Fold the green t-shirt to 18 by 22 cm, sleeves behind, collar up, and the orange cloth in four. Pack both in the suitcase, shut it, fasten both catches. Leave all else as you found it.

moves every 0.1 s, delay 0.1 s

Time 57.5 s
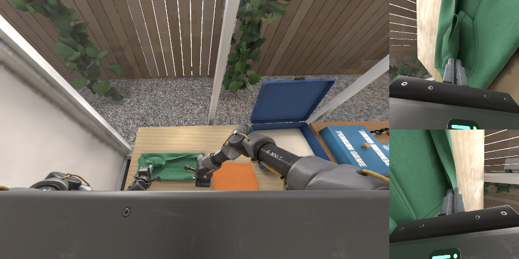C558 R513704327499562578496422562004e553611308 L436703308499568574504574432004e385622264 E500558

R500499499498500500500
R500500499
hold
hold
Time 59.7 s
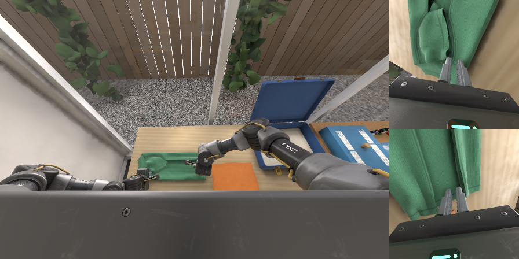C558 R513705315499593537495463593012e565608313 L436703295499591541504541409014e374610268 E500558

R499485492486500500500 L498484490489500500500e490486505
R499482494487499500500 L497483493490499499500
R498482496488498499500 L497483495491497499500
R497482498489496499500 L496485496492495499500
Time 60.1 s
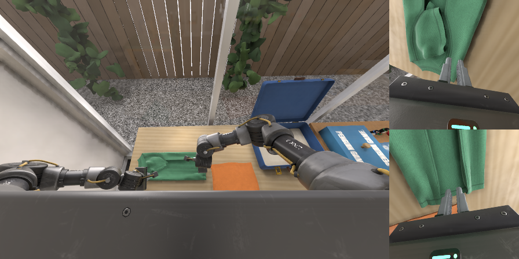C558 R513699312499598519494481598012e567604316 L435697292500596529506529404014e370605269 E500558

R495482499490494499500e495483511 L495486497494494499500
R494482501491493499500 L495487497494493499500
R494483501492493499500 L495488498495494499500
R494485502493494500500 L496489498495495499500
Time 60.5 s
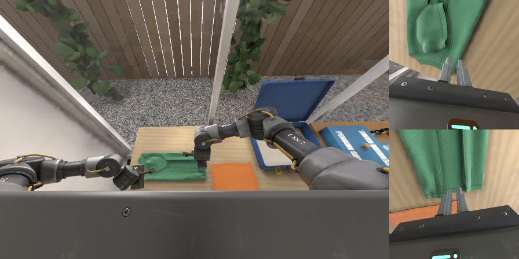C558 R511692312500600507486493599012e566598320 L434691291500598521513521403014e370603273 E500558

R496486503494495500500 L497490499496495499500
R497491501 L499494499
R499496500
L500500499
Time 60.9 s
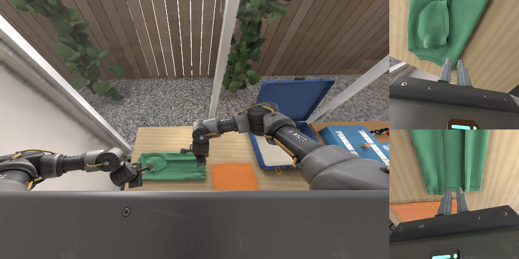C558 R510688313500600500481500598012e565594322 L433688291500598518519517403014e370601276 E500558

R500500500
hold
B500500503
B500500511
B500500523
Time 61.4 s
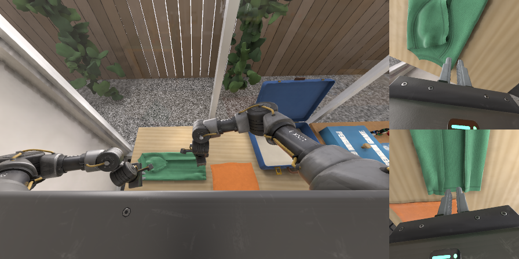C558 R510688313500600500481500598012e565594322 L432688290500598517519517403014e370601276 E500558

L499500499 B500500536
B500500547
R498500500 B500500557
B500500566
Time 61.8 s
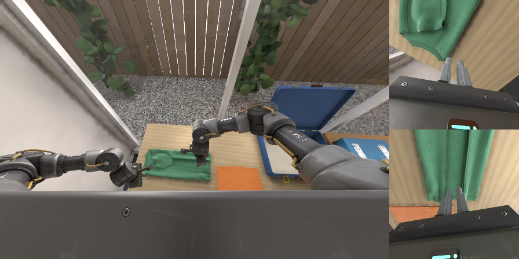C558 R510688313500600500481500598012e565594322 L432688290500598517519517403014e370601276 E500558

B500500572
L500500499 B500500577
B500500581
L499500499 B500500582
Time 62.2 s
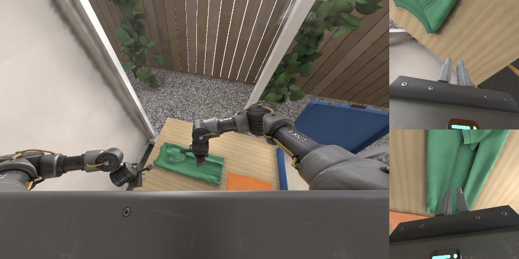C558 R509688313500600500481500598012e567594320 L432688290500598517519517403014e372601280 E500558

B500500581
B500500578
B500500572
B500500566
